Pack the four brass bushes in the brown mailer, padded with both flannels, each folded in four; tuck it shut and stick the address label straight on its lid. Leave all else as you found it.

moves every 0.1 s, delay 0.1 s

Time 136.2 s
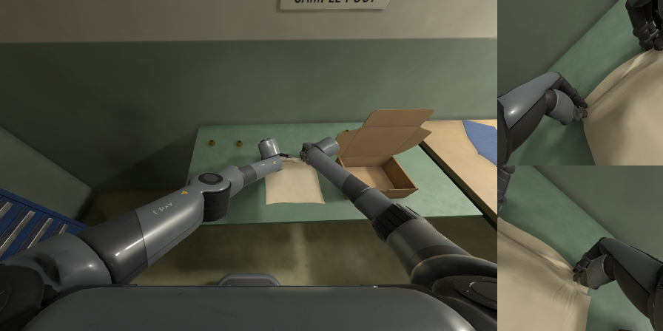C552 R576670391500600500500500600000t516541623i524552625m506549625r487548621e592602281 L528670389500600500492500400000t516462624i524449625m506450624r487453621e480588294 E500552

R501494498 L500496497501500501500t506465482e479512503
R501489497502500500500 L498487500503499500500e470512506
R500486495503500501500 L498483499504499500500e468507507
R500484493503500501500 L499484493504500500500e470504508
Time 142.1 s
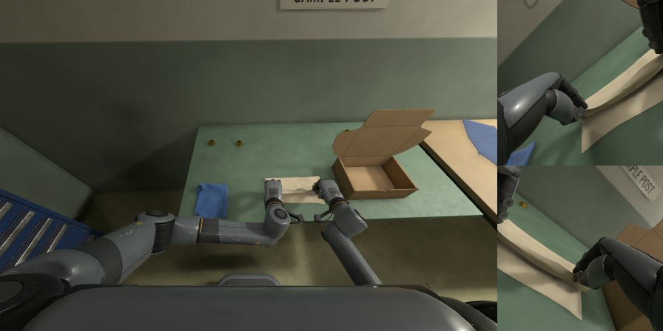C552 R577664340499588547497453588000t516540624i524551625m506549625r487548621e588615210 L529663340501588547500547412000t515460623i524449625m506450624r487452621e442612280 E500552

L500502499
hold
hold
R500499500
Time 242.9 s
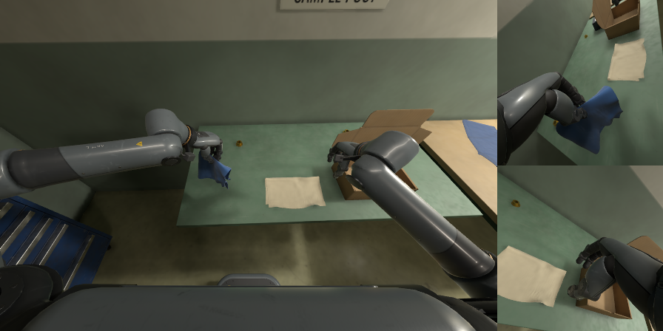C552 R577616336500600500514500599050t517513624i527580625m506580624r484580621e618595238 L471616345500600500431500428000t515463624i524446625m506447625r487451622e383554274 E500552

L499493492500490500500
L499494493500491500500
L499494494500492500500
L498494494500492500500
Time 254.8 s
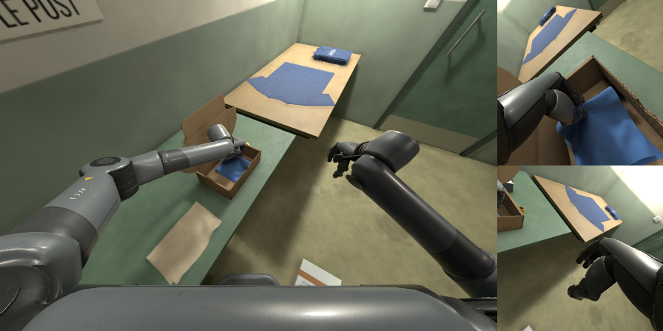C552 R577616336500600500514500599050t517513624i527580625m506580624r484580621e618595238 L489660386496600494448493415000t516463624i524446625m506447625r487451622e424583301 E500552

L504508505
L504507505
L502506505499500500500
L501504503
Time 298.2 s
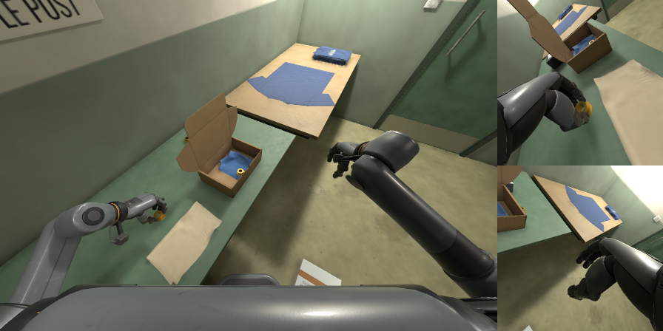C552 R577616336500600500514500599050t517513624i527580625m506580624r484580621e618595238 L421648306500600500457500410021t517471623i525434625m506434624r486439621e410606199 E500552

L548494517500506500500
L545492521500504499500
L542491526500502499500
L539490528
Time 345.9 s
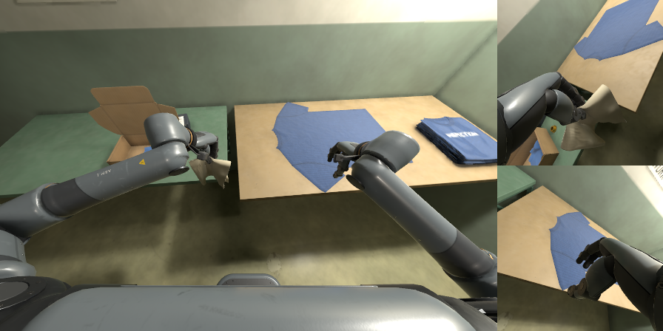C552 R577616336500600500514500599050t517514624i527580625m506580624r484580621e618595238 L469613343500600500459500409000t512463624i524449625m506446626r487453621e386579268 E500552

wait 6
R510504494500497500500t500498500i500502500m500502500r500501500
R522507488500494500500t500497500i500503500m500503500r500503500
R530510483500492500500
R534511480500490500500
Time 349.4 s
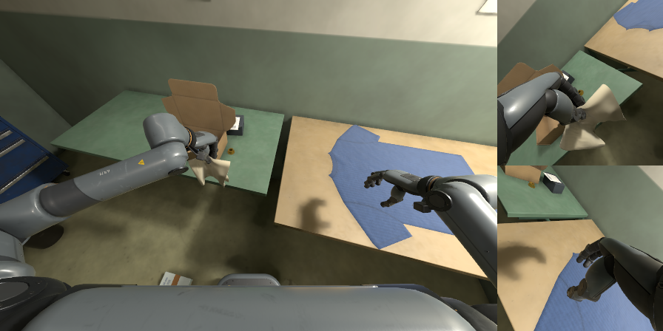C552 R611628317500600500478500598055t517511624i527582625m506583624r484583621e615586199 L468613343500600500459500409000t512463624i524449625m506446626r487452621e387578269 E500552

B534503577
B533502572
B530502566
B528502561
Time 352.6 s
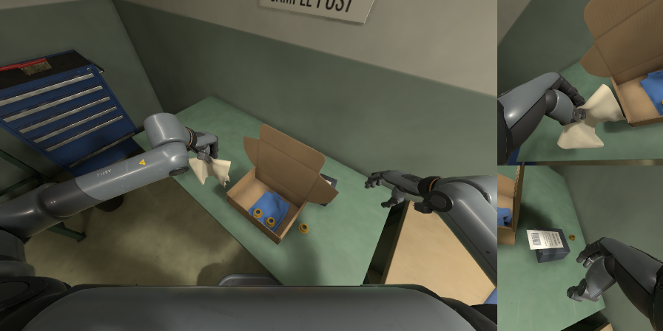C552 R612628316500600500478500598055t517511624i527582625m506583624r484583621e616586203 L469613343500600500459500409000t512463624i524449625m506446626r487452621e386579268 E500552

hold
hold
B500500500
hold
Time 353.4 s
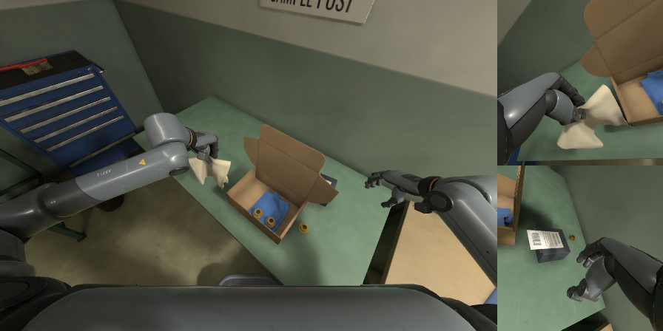C552 R612628316500600500478500598055t517511624i527582625m506583624r484583621e616586204 L469613343500600500459500409000t512463624i524449625m506446626r487452621e386579268 E500552

hold
hold
hold
hold
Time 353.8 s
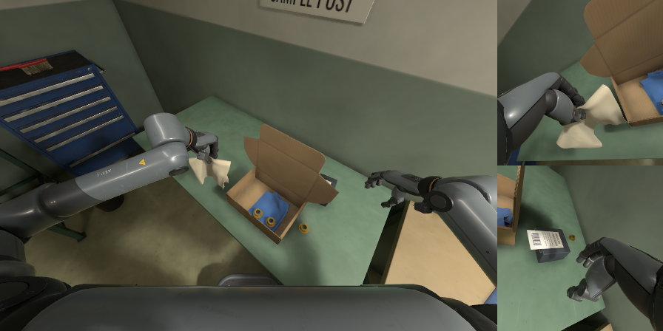C552 R612628316500600500478500598055t517511624i527582625m506583624r484583621e616586204 L469613343500600500459500409000t512463624i524449625m506446626r487452621e386579268 E500552

hold
hold
hold
hold
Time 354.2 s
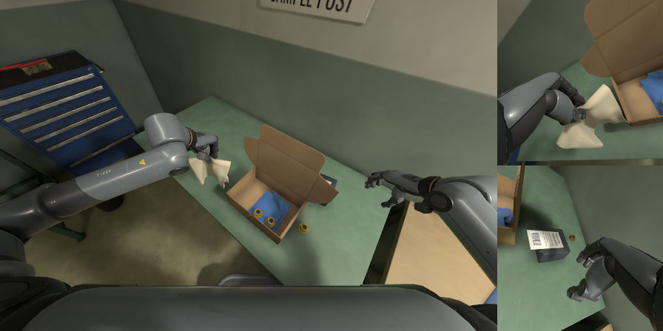C552 R612628316500600500478500598055t517511624i527582625m506583624r484583621e616586204 L469613343500600500459500409000t512463624i524449625m506446626r487452621e386579268 E500552

hold
hold
hold
hold
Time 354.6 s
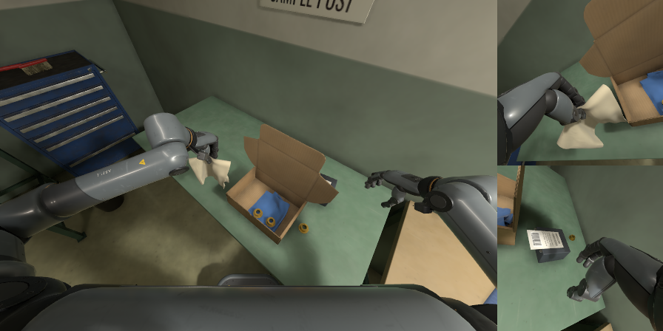C552 R612628316500600500478500598055t517511624i527582625m506583624r484583621e616586204 L469613343500600500459500409000t512463624i524449625m506446626r487452621e386579268 E500552

hold
hold
R497503511500499500500t500501500i500499500m500499500r500499500
R493506522501497500500
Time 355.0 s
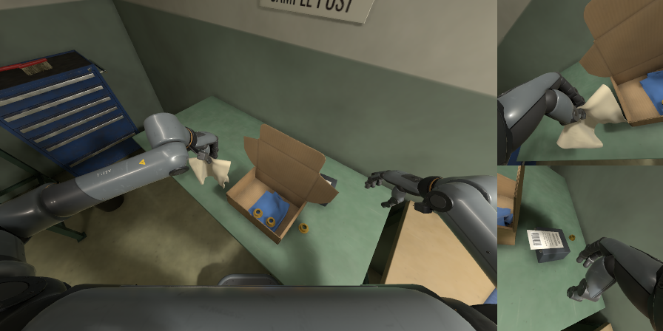C552 R612628317500600500478500598055t517511624i527582625m506583624r484583621e616586204 L469613343500600500459500409000t512463624i524449625m506446626r487452621e386579268 E500552

R492507528501496500500
R491507530501496500500
R490508533501495501500
R489509536502495501500
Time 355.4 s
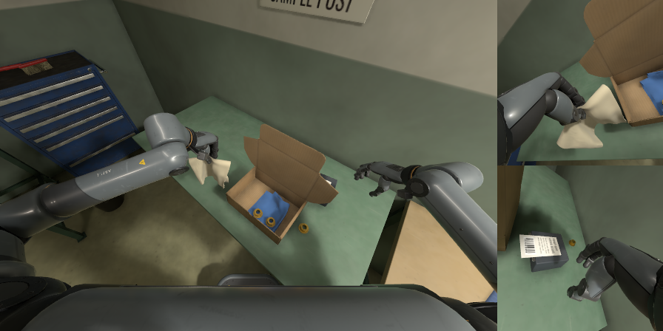C552 R608631329500600501472499596054t517512624i527582625m506582624r484582621e619587215 L469613343500600500459500409000t512463624i524449625m506446626r487452621e386579268 E500552

R488510539502495500500
R488511542502494500500
R487512544502494500500
R486513545502494500500
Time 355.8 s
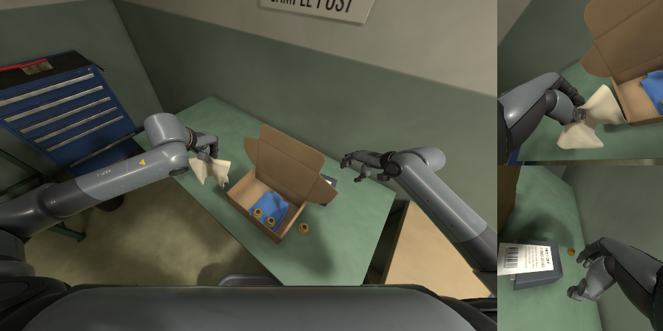C552 R603636347499600503464497593054t517512624i527582625m506582624r484582621e621590233 L469613343500600500459500409000t512463624i524449625m506446626r487452621e386579268 E500552

R484515543502495500500
R484517540502496501500
R484518537501496500500
R484518533501497500500
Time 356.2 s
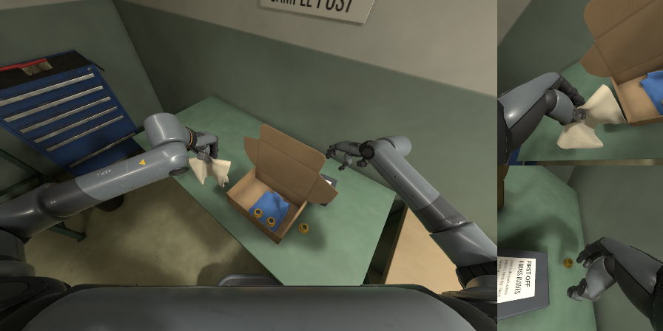C552 R596643365498600504458495590054t517512624i527582625m506582624r484582621e616595251 L469613343500600500459500409000t512463624i524449625m506446626r487452621e386579268 E500552

R485518529501498500500
R487517526501498500500
R488515524501498500500
R489513520500498500500
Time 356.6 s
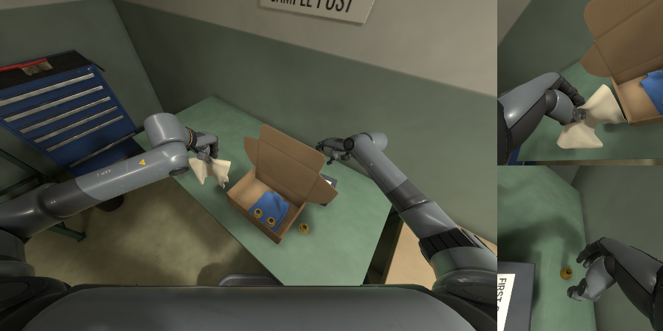C552 R590651378498600504454495589054t517512624i527582625m506582624r484582621e609598265 L469613343500600500459500409000t512463624i524449625m506446626r487452621e386579268 E500552

R494507512
R498502504
hold
hold
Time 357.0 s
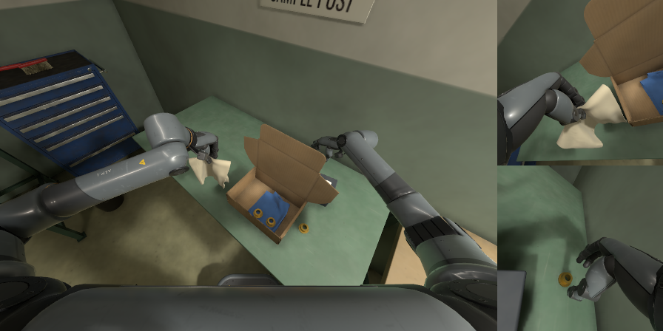C552 R588654382498600504453495588054t517512624i527582625m506582624r484582621e605598272 L469613343500600500459500409000t512463624i524449625m506446626r487452621e386579268 E500552

hold
hold
hold
hold
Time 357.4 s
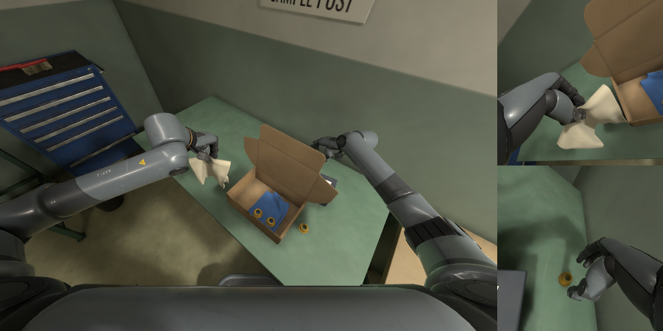C552 R587654382498600504453495588054t517512624i527582625m506582624r484582621e604598272 L469613343500600500459500409000t512463624i524449625m506446626r487452621e386579268 E500552

hold
hold
hold
hold
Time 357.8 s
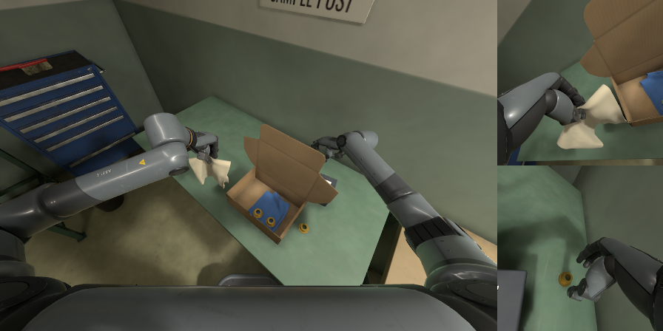C552 R587654382498600504453495588054t517512624i527582625m506582624r484582621e604598272 L469613343500600500459500409000t512463624i524449625m506446626r487452621e386579268 E500552

hold
hold
hold
hold
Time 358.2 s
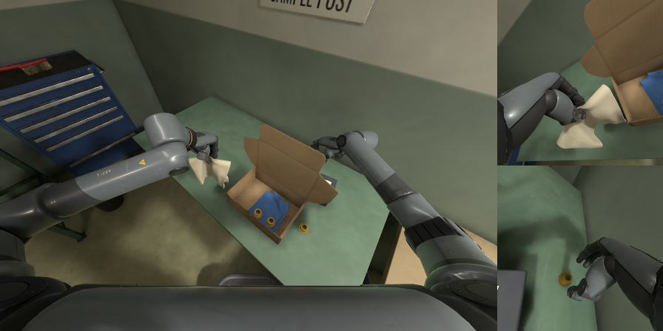C552 R587654382498600504453495588054t517512624i527582625m506582624r484582621e604598272 L469613343500600500459500409000t512463624i524449625m506446626r487452621e386579268 E500552

hold
hold
R500504502501500500500t500502500i500499500r500499500
R499509504t500506500i500496500m500498500
R498512506t500501500i500499500m500499500
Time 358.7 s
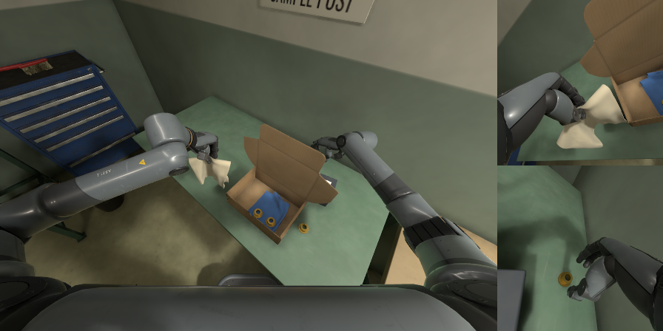C552 R587655383497600505453494588053t517512624i527581625m506582624r484582621e604598272 L469613343500600500459500409000t512463624i524449625m506446626r487452621e386579268 E500552

R498514507501500500500t500499500
R498516506
R499517505501500500500i500501500
R499517503
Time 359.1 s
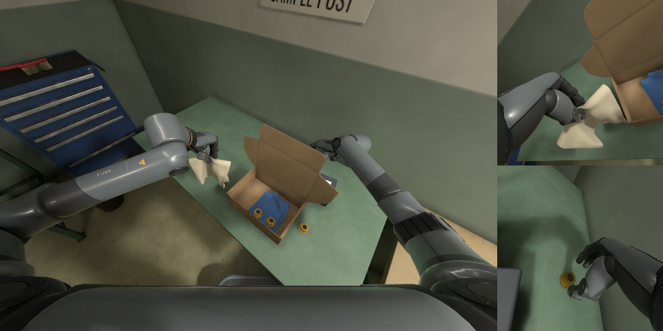C552 R587661386497600506453493588051t517513624i527580625m506581625r484581621e601599275 L469613343500600500459500409000t512463624i524449625m506446626r487452621e386579268 E500552

R499517501
R500514500
R500511500
R501506500
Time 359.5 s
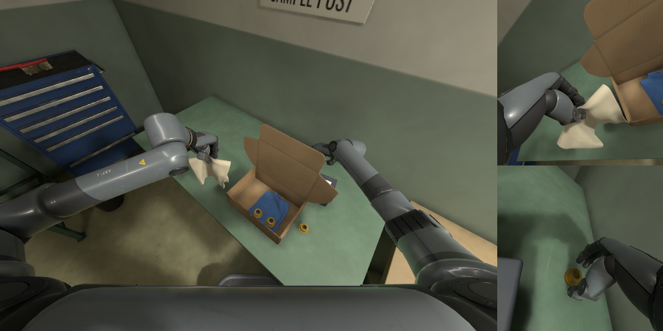C552 R586668386497600506453493588052t517513624i527581625m506581625r484581621e597601277 L469613343500600500459500409000t512463624i524449625m506446626r487452621e386579268 E500552

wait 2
Rt500503500i500497500m500497500r500497500
Rt500508500i499492500m500492500r501492500
Rt500512500i499488500m500488500r501488500
Rt500512500i499488500m500488500r501488500
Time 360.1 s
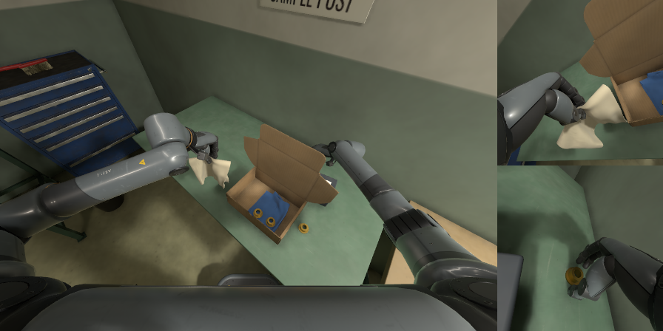C552 R586669386497600506453493588046t517515624i526578625m506578625r485578621e597601277 L469613343500600500459500409000t512463624i524449625m506446626r487452621e386579268 E500552

Rt500511500i499489500m500488500r501488500
Rt500506500i500495500m500495500r500495500
Rt500500499i500499500r500495500
Rt502511497i499493498m500499499r500496500
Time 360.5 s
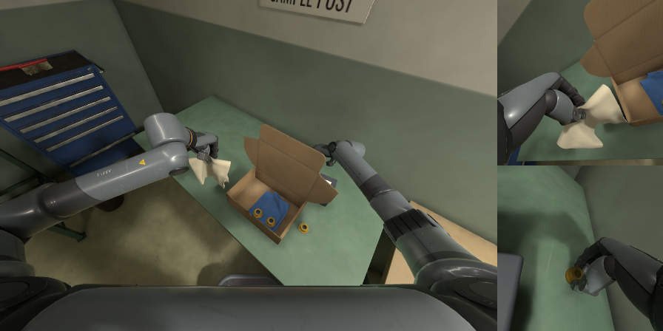C552 R587669386497600506453493588023t516526624i525567625m506564625r486564621e597601277 L469613343500600500459500409000t512463624i524449625m506446626r487452621e386579268 E500552

Rt503523492i499486495m500495497
Rt504528490i499483494m500494497
Rt504525491
Rt504526491i498481494m500493498r500498500
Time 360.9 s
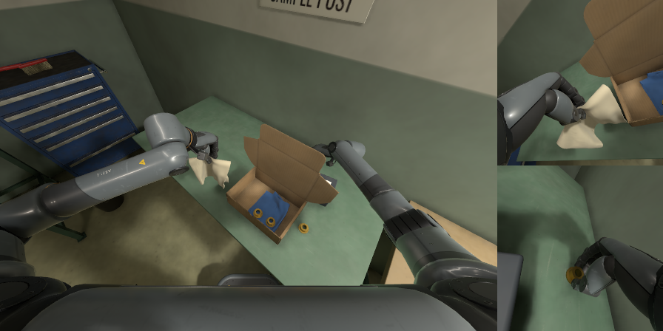C552 R587669386497600506453493588019t516529623i525567625m506563623r486561621e597601277 L469613343500600500459500409000t512463624i524449625m506446626r487452621e386579268 E500552

Rt505525491
Rt505523492i498482494m500494498r500499500
R499496500t505522493i499483495e500497500 L500496500e500497500
R499490500t505521493i499484495m500495498e500491500 L500490500e500491500
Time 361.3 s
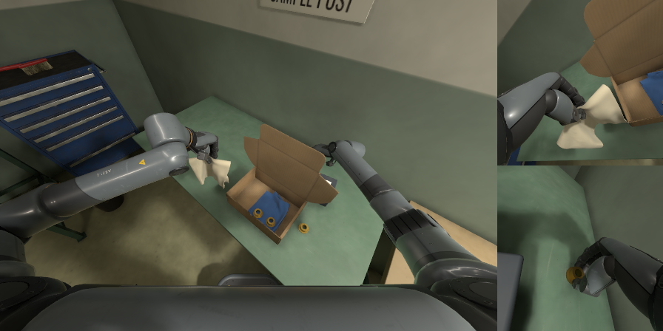C552 R587669386497600506453493588019t515529623i525566625m506563624r486559621e597601277 L469613343500600500459500409000t512463624i524449625m506446626r487452621e386579268 E500552

R500484500t505519494e500484500 L500484499e500484500
R501478499t505518494i499485495e501481499 L500479499e500480500
R500473499t504518495i499485496m500496499e502479498 L500474499e500477501
R500474499t504517495i499486496e502479499 L500474500e500477501
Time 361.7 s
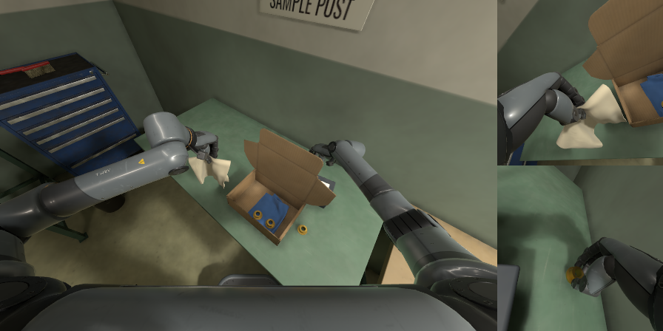C552 R586669386497600506453493588019t516529623i525567625m506562624r486559621e597601277 L469612343500600500459500409000t512463624i524449625m506446626r487452621e386578268 E500552

R500478500e500479500 L500478500e500479500
R500480500e500479500 L499481500e500480500
R499480500e500480500 L500480500e500480500
R500479500e500480500 L500480500e500480500
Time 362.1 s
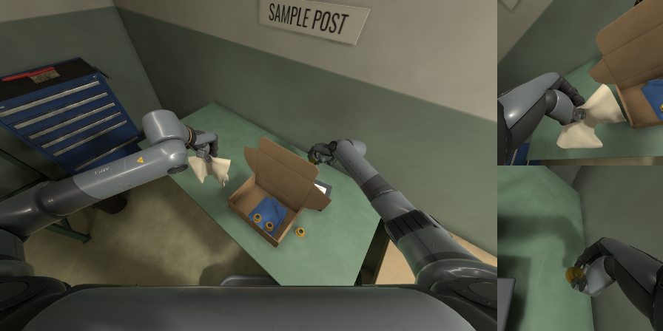C552 R586667386497600506453493588019t517529623i525567625m506562624r486559621e597601277 L469611343500600500459500409000t512463624i524449625m506446626r487452621e386578268 E500552

R500479500e500480500 L500480500e500480500
R500480500e500480500 L500480499e500480500
R500481499e500480500 L500481499e500481500
R500481500e500480500 L500481500e500480499
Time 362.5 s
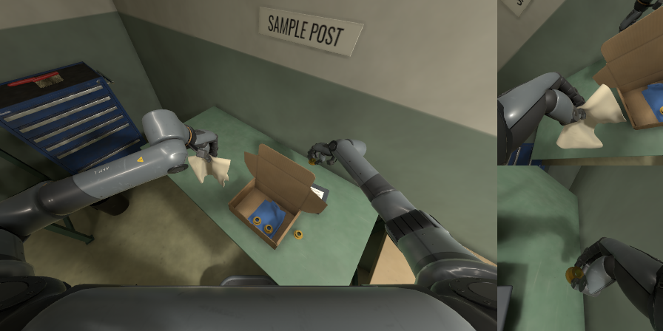C552 R586667386497600506453493588019t517529623i525567625m506562624r486559621e597601277 L469611343500600500459500409000t512463624i524449625m506446626r487452621e386578268 E500552

R500480500e500480500 L500481500e500480500
R500480500e499480500 L500480500e500481500
R500483500e498480500 L500483500e500481499
R500488499e497483501 L500488500e500484498
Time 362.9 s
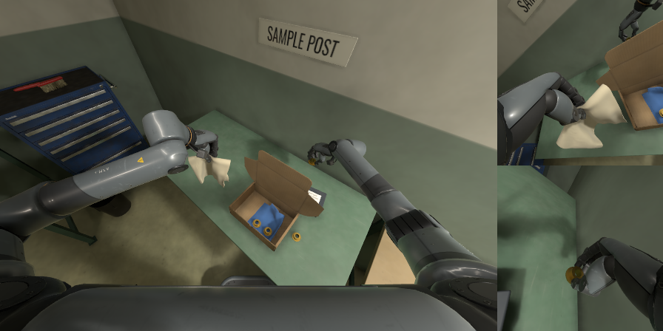C552 R586668386497600506453493588019t517529623i525567625m506562624r486559621e597601277 L469611343500600500459500409000t512463624i524449625m506446626r487452621e386578268 E500552

R499493500e498491501 L499494499
R500498500
Rt503516496m500497499 L500500500
R500499500
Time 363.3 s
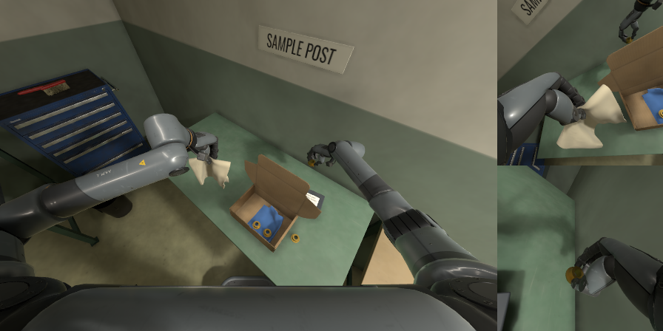C552 R586670386497600506453493588019t517529623i525567625m506562624r486559621e596601277 L469613343500600500459500409000t512463624i524449625m506446626r487452621e386579268 E500552

hold
hold
hold
Rt503516496i499487496
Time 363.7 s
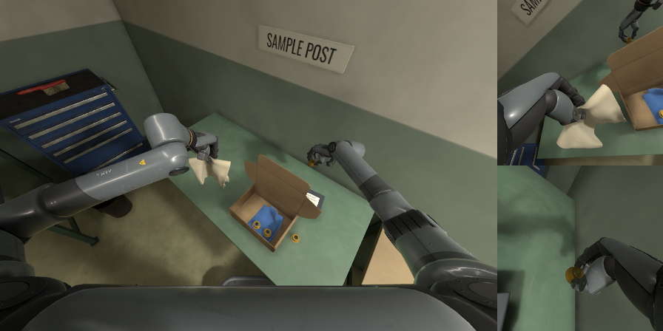C552 R586669386497600506453493588020t517528623i525566625m506562624r486559621e596601277 L469613343500600500459500409000t512463624i524449625m506446626r487452621e386579268 E500552

Rt503515496
hold
hold
hold
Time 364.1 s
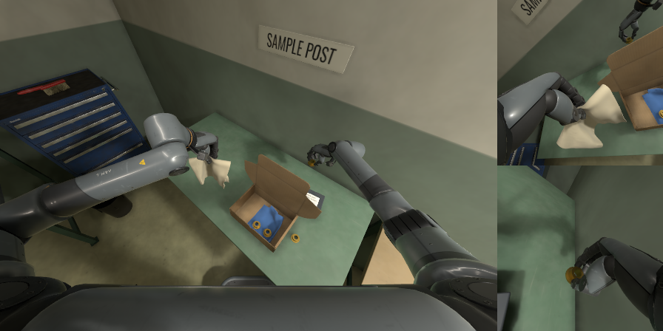C552 R586669386497600506453493588020t517528624i525566625m506562624r486559621e597601277 L469613343500600500459500409000t512463624i524449625m506446626r487452621e386579268 E500552

hold
hold
hold
Re507493501
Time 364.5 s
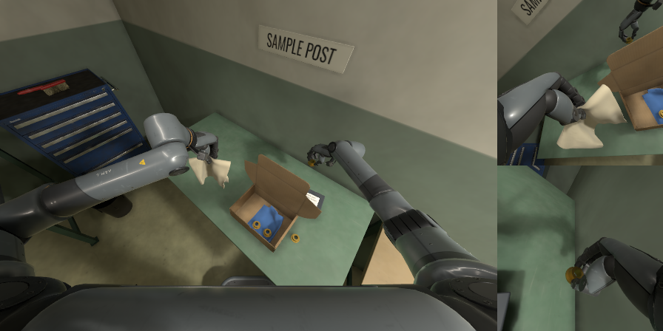C552 R586669386497600506453493588020t517528624i525566625m506562624r486559621e597601277 L469613343500600500459500409000t512463624i524449625m506446626r487452621e386579268 E500552

R499499500e514485503
Re516481505
R500500499500500501500e515480506
R500500499e513479507
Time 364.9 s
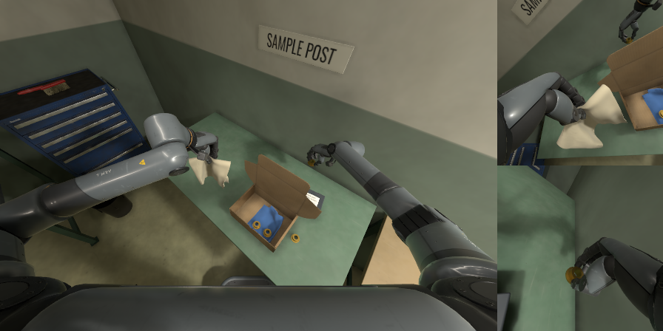C552 R586669386498600506453493588020t517528624i525566625m506562624r486559621e601596278 L469613343500600500459500409000t512463624i524449625m506446626r487452621e386579268 E500552

R500500499e511479508
R499500499e509479509
Re507479510
Re505478510
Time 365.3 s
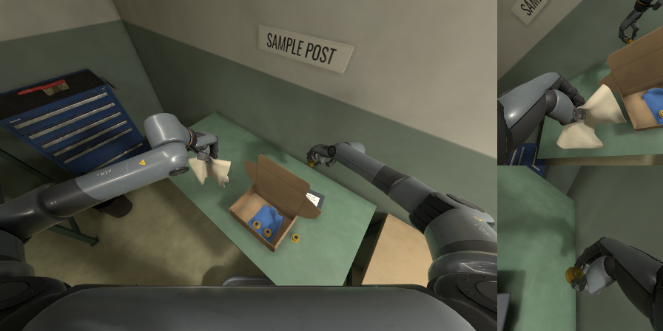C552 R586669386497600507453493588020t517528624i525566625m506562624r486559621e606587282 L469613343500600500459500409000t512463624i524449625m506446626r487452621e386579268 E500552

R500499499e503480511
R500500499e501481510
R500500499499499500500e498482513
R502500496499500500500t503519494i499485495m500496498e500483509
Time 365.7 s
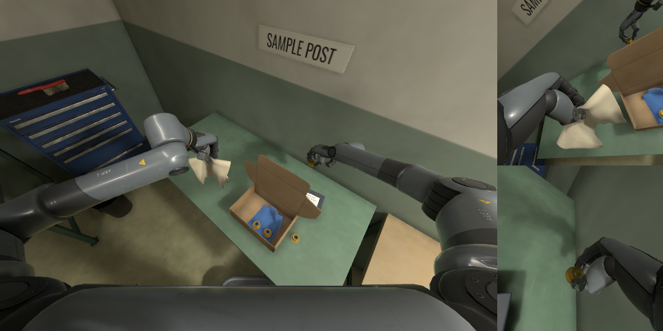C552 R586669386497600507453492588020t517528624i525566625m506562624r486559621e607578286 L469613343500600500459500409000t512463624i524449625m506446626r487452621e386579268 E500552

R507501488500502500500t504524492i499482494m500495498e508484499
R511503478500504500500t504525491
R513504473500504500500t505527491i498480494m500493498r500498500
R512504473500504501500t505526491e515489486
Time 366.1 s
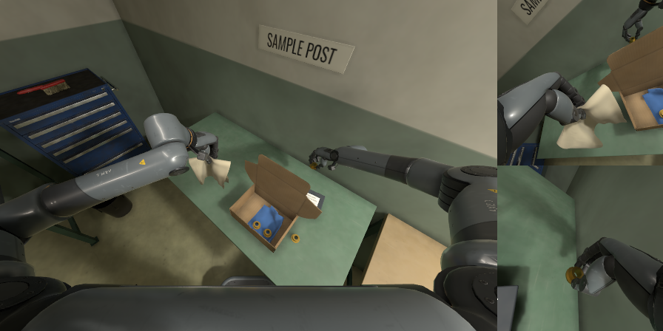C552 R589670381497600507456493589019t516529623i525566625m506562624r486559621e610570286 L469613343500600500459500409000t512463624i524449625m506446626r487452621e386579268 E500552

R509505474499504501500i498480493e516503478
R508505476499503501500t505524492i498482494m500494498
R510504475500504501500t505522493i499483495m500495498
R513504473501505501500t505521494i499484495
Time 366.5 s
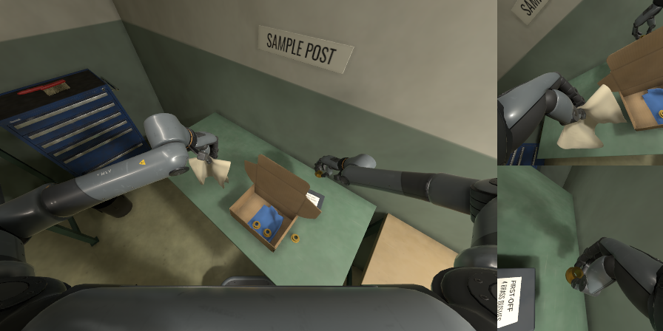C552 R594673371498600506461493592019t516529624i525566625m506562624r487557621e617570278 L469613343500600500459500409000t512463624i524449625m506446626r487452621e386579268 E500552

R515505470500505500500t504520494
R515505470500505500500t503519494m500496498
R516505469500505500500t503518495i499485495
R516506467500505501500
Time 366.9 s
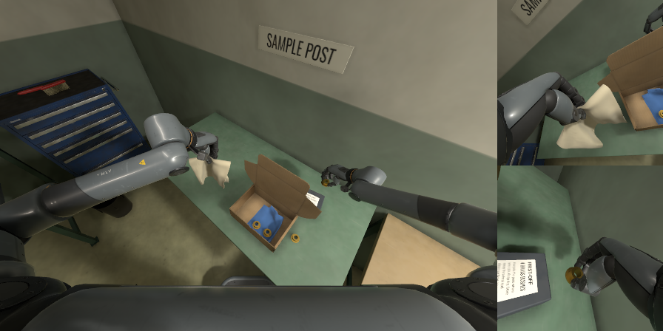C552 R601675358498600507468493595019t517528624i525566625m506561624r487557621e623576262 L469613343500600500459500409000t512463624i524449625m506446626r487452621e386579268 E500552

R515506465500506501500
R512507462500507500500
R508506459500508500500t504520494i499485495
R506505457500510500500
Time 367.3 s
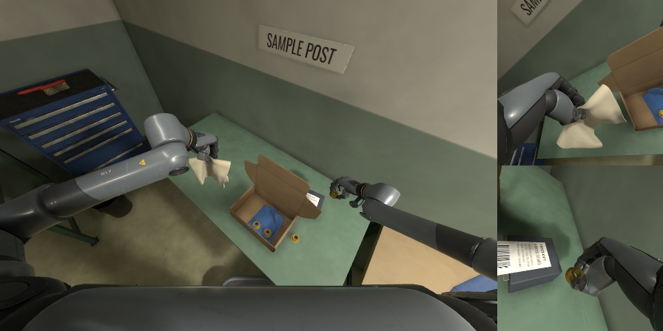C552 R607677343498600507477493597019t516528624i525566625m506561624r487557621e625580244 L469613343500600500459500409000t512463624i524449625m506446626r487452621e386579268 E500552

R501505456500512500500
R498505454500513500500
R496504453500513500500
R495505452500513500500
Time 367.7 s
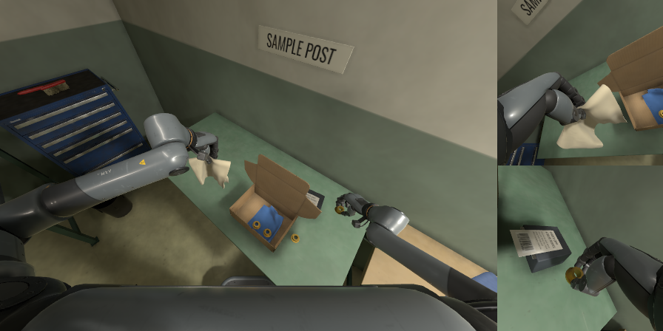C552 R608680323499600507494493600019t517528624i525566625m506561624r487557621e621587220 L469613343500600500459500409000t512463624i524449625m506446626r487452621e386579268 E500552

R490505453500514500500e465515446
R484504454500515500500e456515448
R474502460501514500500e446516452
R464501466501514500500e438517459
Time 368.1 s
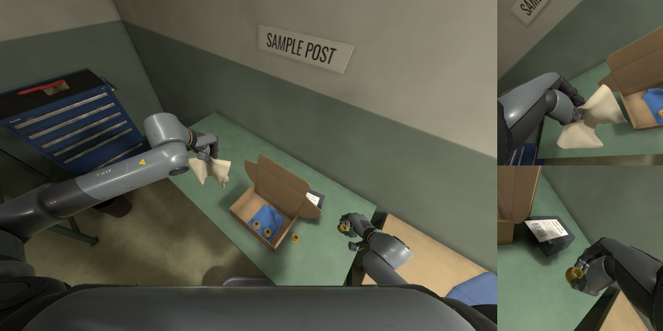C552 R604681302501600507515493599019t517528624i525566625m506561624r487557621e605594196 L469613343500600500459500409000t512463624i524449625m506446626r487452621e386578268 E500552

R458500471501513499500e432515467
R455500475501513499500e427510473
R454500479501513500500e429504481
R453499482501513500500e443498487
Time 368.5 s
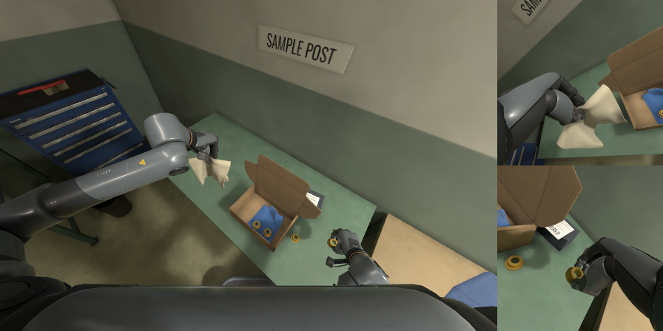C552 R587682288503600508535491593019t517528624i525566625m506561624r487557621e576600180 L469613343500600500459500409000t512463624i524449625m506446626r487452621e386579268 E500552

R452499491501512499500e464499494
R452499503502510499500e483505503
R455497514502508499500e499514513
R459497522502507500500e509522522
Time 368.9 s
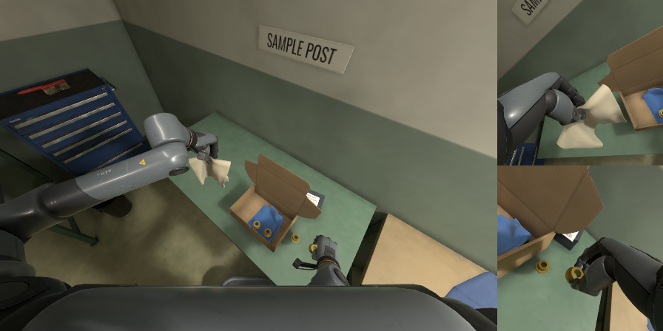C552 R566681284506599510551488585019t517528624i525566625m506561624r487557621e559600178 L469613343500600500459500409000t512463624i524449625m506446626r487452621e386579268 E500552

R462497526502506500500e513527529
R464497527502506499500e512528535
R467497527502506499500e507527538
R469498528501505499500e503525540
